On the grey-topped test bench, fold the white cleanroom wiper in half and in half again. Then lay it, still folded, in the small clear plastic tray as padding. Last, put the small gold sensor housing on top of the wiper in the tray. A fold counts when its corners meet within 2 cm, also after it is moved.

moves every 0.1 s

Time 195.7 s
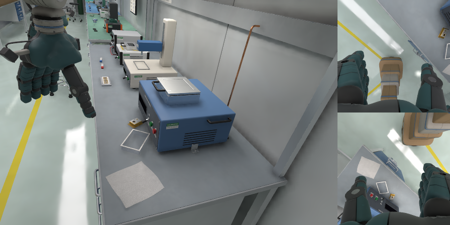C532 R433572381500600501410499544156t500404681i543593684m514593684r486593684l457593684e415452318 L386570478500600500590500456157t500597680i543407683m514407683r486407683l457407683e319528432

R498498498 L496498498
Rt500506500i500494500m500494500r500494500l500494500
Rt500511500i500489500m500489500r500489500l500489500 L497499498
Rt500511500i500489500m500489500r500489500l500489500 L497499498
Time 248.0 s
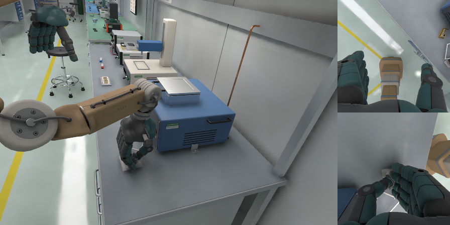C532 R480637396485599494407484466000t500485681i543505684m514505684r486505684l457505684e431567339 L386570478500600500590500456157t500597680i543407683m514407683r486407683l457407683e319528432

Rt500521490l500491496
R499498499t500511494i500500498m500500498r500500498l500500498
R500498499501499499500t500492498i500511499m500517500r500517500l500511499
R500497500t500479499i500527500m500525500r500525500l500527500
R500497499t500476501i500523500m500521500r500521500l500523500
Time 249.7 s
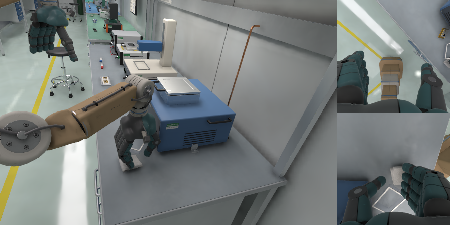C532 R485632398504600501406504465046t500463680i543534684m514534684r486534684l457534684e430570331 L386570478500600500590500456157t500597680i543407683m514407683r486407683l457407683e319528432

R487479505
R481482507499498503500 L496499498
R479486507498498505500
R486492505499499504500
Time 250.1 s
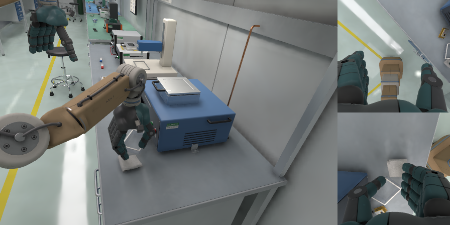C532 R478625400502600501407502463046t500463680i543534684m514534684r486534684l457534684e430570331 L386570478500600500590500456157t500597680i543407683m514407683r486407683l457407683e319528432

R494495501
R498498498500500501500
R499498498
hold
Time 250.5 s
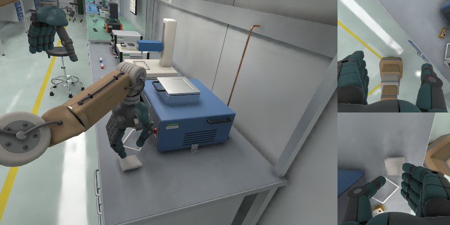C532 R477625401500600500407500463046t500463680i543534684m514534684r486534684l457534684e430570331 L386570478500600500590500456157t500597680i543407683m514407683r486407683l457407683e319528432

hold
hold
R503501498501500498500
R512508495502500495500
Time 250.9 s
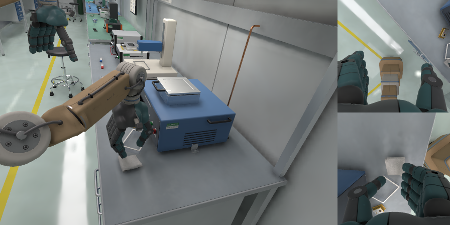C532 R478625401501600501407501463046t500463680i543534684m514534684r486534684l457534684e430570331 L386570478500600500590500456157t500597680i543407683m514407683r486407683l457407683e319528432

R518513491503501492500
R521516490503501491500
R516516492503500492500
R508514496
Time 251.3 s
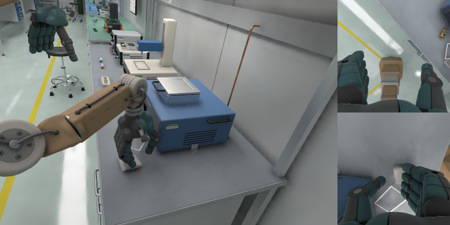C532 R486633398512599505408513464046t500463680i543534684m514534684r486534684l457534684e429572327 L386570478500600500590500456157t500597680i543407683m514407683r486407683l457407683e319528432

R501509499
R499503500
R498501500
R498501499
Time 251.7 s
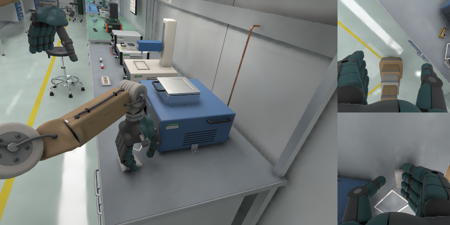C532 R487636398513599505408514464046t500463680i543534684m514534684r486534684l457534684e428573327 L386570478500600500590500456157t500597680i543407683m514407683r486407683l457407683e319528432

R498501499
R498500499
hold
hold
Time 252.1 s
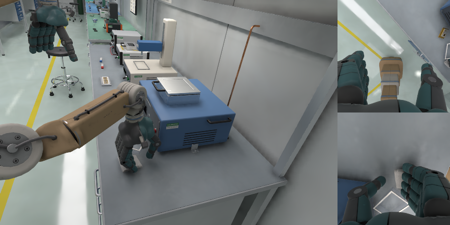C532 R487637398513599505408514464046t500463680i543534684m514534684r486534684l457534684e428574327 L386570478500600500590500456157t500597680i543407683m514407683r486407683l457407683e319528432

hold
R499499499
hold
R498500500
R498500500
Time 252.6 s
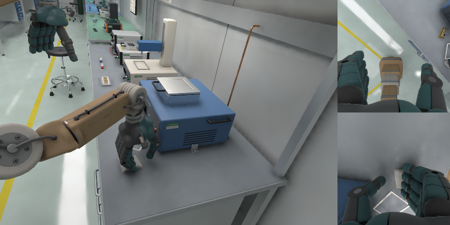C532 R487638398513599505408514464046t500463680i543534684m514534684r486534684l457534684e428574327 L386570478500600500590500456157t500597680i543407683m514407683r486407683l457407683e319528432

R499500499
R499500498
hold
hold
R494500497500501500500
